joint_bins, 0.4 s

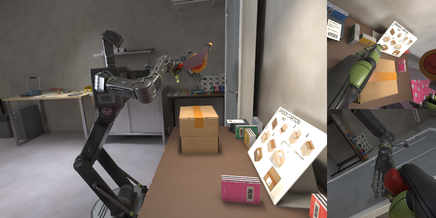R joints 79 39 -59 118 73 -45 -5, 469 21 430, 50 41 -76, 8 86 51, 61, tips 15 -36 106, 21 40 64, 6 39 64, -9 34 62, -20 41 66. L joints 88 52 -71 78 135 -65 54, 541 147 452, -36 -92 -17, -84 24 50, 30, tips 55 -104 74, 27 -144 97, 5 -153 102, -18 -145 98, -40 -124 83. Torso joints 465. Base. Camera 425 -1283 528, -6 97 -23, 100 4 -7

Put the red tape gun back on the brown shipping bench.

138 115 107 142 102 106 111 173 128 128 128 128 131 131 128 129 132 126 129 131 128 128 128 134 126 123 112 148 122 165 78 128 128 128 128 128 128 128 128 128 128 128 128 128 128 128 130 128 128 128
